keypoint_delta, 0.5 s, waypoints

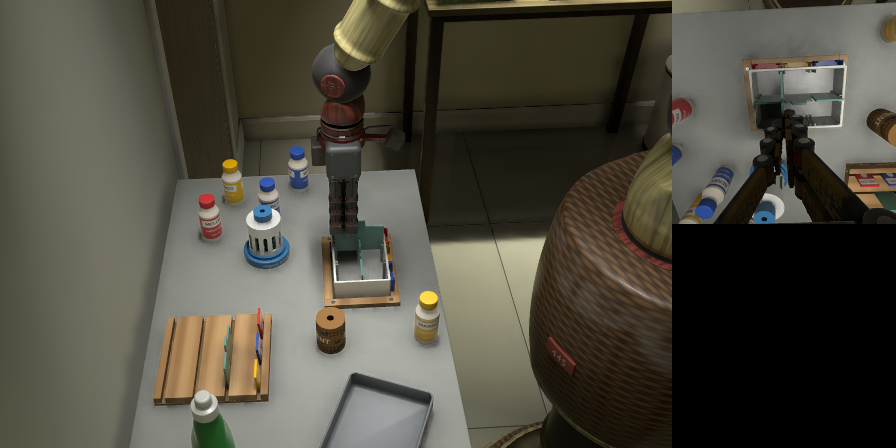R -5 819 930, 0 100 0, 4 0 -100, 2. Base. Camera 914, -1 66 75, 100 2 0

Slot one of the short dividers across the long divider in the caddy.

R500513500501499496500499505 B500500500
